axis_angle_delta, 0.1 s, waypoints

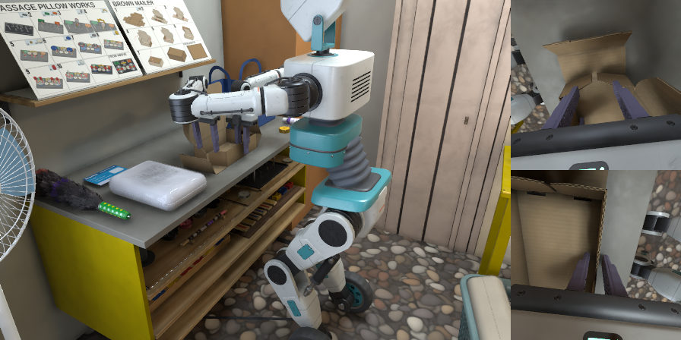R 420 -26 31, 0 0 -100, -100 -2 0, 26. L 489 111 77, 2 -15 -99, 100 6 1, 70. Base. Camera -456 1198 624, 50 -76 -42, -84 -55 -2

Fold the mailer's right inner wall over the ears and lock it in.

right position: 0.0 -0.7 6.8; rotation: 0.07 0.08 -0.99 10.6
left position: -0.3 0.0 -1.0; rotation: 0.56 0.81 -0.14 0.6; gripper: 7.0
base: 0.0 0.0 0.0
